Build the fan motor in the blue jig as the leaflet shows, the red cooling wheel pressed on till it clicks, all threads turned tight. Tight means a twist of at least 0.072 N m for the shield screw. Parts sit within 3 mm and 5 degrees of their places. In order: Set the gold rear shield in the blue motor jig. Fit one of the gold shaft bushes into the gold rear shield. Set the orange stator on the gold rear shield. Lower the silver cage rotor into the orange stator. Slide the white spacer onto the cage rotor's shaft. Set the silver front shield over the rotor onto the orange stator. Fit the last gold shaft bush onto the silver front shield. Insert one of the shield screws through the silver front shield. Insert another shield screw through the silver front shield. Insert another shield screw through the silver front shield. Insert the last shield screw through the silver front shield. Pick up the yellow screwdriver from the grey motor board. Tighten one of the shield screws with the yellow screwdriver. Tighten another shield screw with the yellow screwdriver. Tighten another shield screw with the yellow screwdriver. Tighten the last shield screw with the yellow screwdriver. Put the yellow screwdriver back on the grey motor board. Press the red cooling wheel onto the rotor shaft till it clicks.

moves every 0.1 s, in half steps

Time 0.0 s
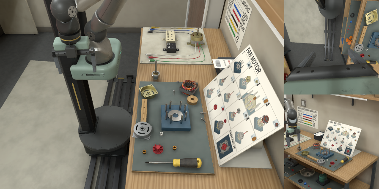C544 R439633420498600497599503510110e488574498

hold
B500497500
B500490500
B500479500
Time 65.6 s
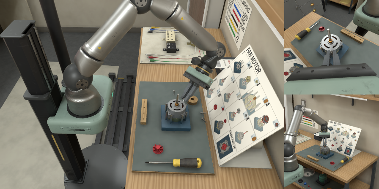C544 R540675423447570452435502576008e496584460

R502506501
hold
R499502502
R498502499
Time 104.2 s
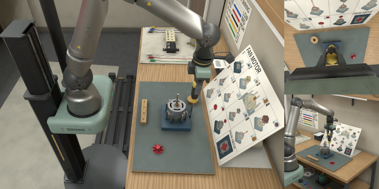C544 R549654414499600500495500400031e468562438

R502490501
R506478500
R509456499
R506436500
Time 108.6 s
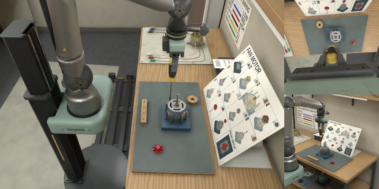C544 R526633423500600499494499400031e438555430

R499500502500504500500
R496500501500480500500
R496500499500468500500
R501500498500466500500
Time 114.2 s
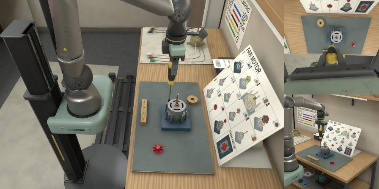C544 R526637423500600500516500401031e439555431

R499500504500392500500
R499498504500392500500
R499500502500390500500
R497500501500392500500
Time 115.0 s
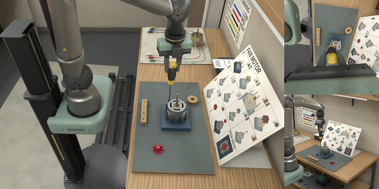C544 R525637424500600500597500526031e438555431

R498500499500392500500
R496500499500392500500e499500491
R497500497500398500500
R498500499502430501500
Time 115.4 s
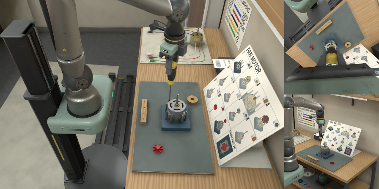C544 R524637424500600500551501586031e437555430

R500500500500468500500
R500500500500486500500
R500498500500488500500
R501498498500488500500
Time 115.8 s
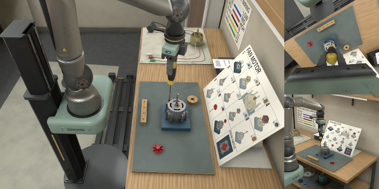C544 R524637423499600500540500592031e437555430

R500500500500488500500
R500500500500488500500
R500500500500488500500
R500500500500490500500
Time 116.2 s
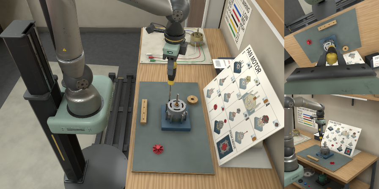C544 R524637423499600500531500595031e437555430

R500500500500490500500
R500500500500488500500
R500498500500488500500
R498498499500488500500
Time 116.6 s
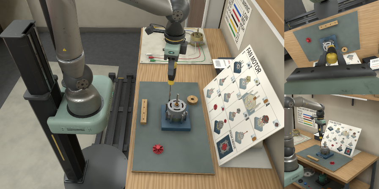C544 R524637423499600500523500597031e438555430

R498498499500488500500e498502482
R501500498500488500500e499502472
R500498500500486500500e498502463
R500498500500486500500e497504456
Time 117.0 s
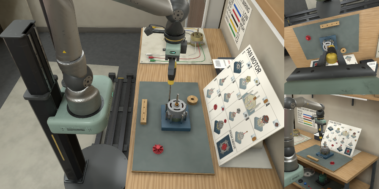C544 R524636423500600500513501599031e437555425

R500500500500486500500e500506453
R500502500500472500500e504512423
R499502497502450501500e512530372
R501502498502454501500e519536377
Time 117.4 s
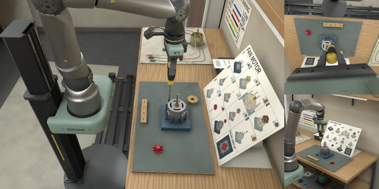C544 R524637423499600500486500599031e438558406

R503500499500478500500
hold
hold
R500500500
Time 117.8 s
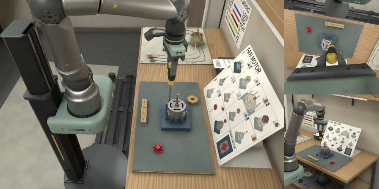C544 R524637423499600500481500598031e439561399

Re503504492
R499502502e504508484
R500506500e505508480
R497508501e507508479
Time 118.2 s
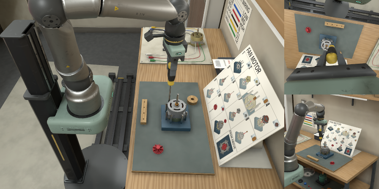C544 R524638423499600500481500598031e440562396

R499508502500510500500e507510479
R500506500500528500500e507510481
R500504500499556502500e505506491
R499504502500586500500
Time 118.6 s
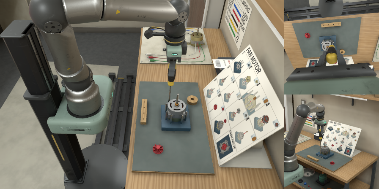C544 R524638423499600500513500599031e441564393

R499504502500604500500
R501504504499610502500
R501504503499610502500
R501504503497610501500
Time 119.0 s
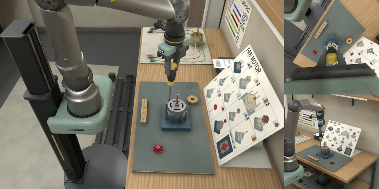C544 R525638424500600500582500558031e438558410

R501504503497610501500
R502504501499610502500
R503504499499610502500
R503504499499610502500
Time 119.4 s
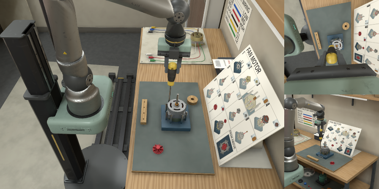C544 R525638424500600500598500478031e438555423

R502504501499610502500
R501504498500610500500
R501504498499610502500
R501504498499610502500
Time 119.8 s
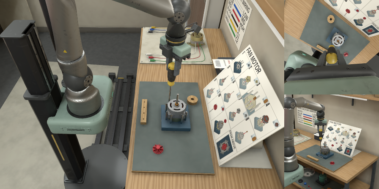C544 R526638424500600500549500413031e439555427

R499504497499610502500
R499504497500610500500
R499504497500610500500
R499504497500610500500
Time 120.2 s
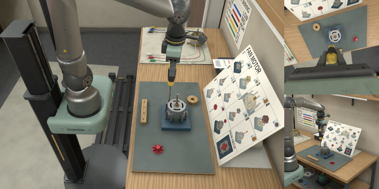C544 R526638423500600499469499405031e439555428

R497504497500610500500
R497504497500610500500
R496504499500610500500
R498504499500608500500
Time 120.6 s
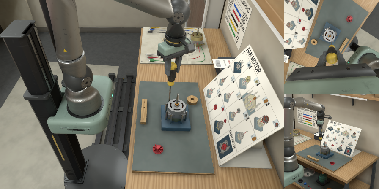C544 R525638422500600499409500459031e438555428

R496504499500610500500
R497504501500610500500e499500496
R497504501500610500500
R497504501500610500500
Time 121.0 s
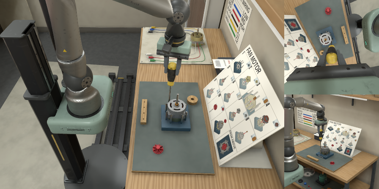C544 R525638423499600499409500540031e438555428

R497504501500610500500
R497504501500610500500
R497504501500602500500
R499504504500586500500
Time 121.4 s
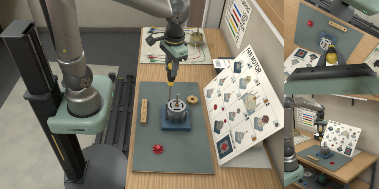C544 R524638423499600500456500590031e438555428

R499504502500560500500
R499504502500528500500
R500504500500508500500
hold
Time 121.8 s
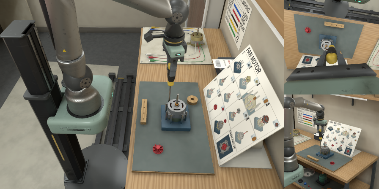C544 R524638423499600500483500598031e438555428

hold
R501498498500494500500
R501492498500486500500
R501492498500474500500
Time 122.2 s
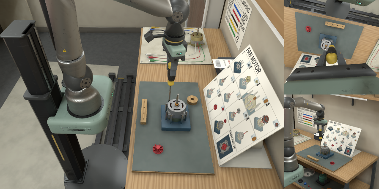C544 R524637423499600500475500597031e437555428

R500496500500458500500
R501500498500430500500
R501500498500404500500e502500494
R503500499502394501500
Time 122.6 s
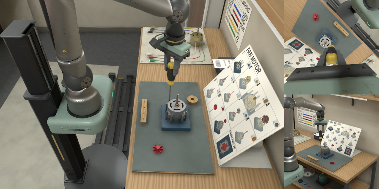C544 R524637423499600499425500566031e437555427

R503500499502392501500
R503500499500392500500
R503500499500392500500
R504500499500392500500
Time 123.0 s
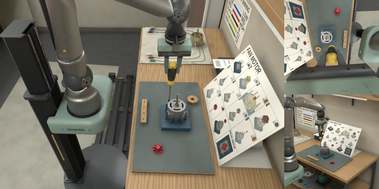C544 R525637422500600499401499489031e438555428

R504500501500392500500e502500494
R502498501500392500500
R501498503500392500500
R501500503499392502500
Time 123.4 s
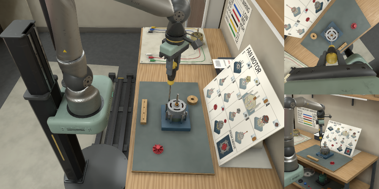C544 R526637423500600499433500426031e438555427

R501500503499392502500
R501500503500392500500
R501500503502392501500e500502489
R501500503502390501500
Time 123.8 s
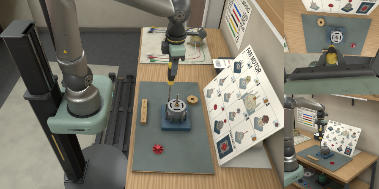C544 R526637424500600500520500402031e439555426

R501500504500390500500
R497498501500392500500
R497500501500392500500
R497500501500392500500
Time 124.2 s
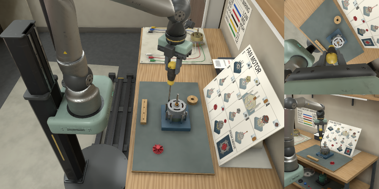C544 R526637424500600500581500441031e438555424

R497500501500392500500e497502467
R497500501500392500500
R496500499502392501500
R496500499502392501500e502516429
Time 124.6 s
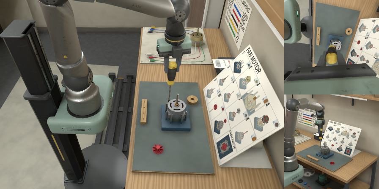C544 R525637424499600500595501530031e438556415

R498500499500392500500
R498500499500392500500
R496498499500394500500
R497500497502394501500
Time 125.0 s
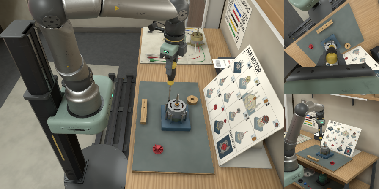C544 R524637424499600499551501586031e440562396

R499500497502396501500
R501500498500408500500
R501500498500426500500e531548432
R500500500502458501500
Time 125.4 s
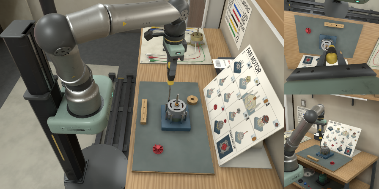C544 R524637423499600500480500598031e446572379

R501500498502486501500
hold
hold
R503500499
